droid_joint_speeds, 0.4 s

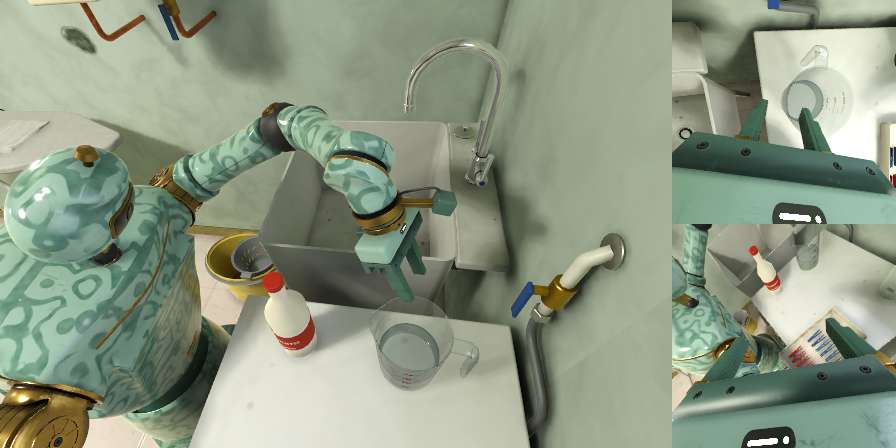R joints 36 103 51 89 -88 144 -67, 357 -387 1170, 30 66 -69, 83 -54 -15, 110. L joints 140 12 -89 68 -111 100 6, 680 8 997, 36 -22 -91, -39 -92 6, 45. Torso joints 89. Camera 634 -264 1447, -14 64 -75, 99 10 -10

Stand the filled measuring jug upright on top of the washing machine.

[0.00, 0.00, 0.00, 0.00, 0.00, 0.00, 0.00, 0.00, 0.24, 0.16, 0.01, 0.03, 0.10, 0.24, -0.21, 0.59, 0.000]
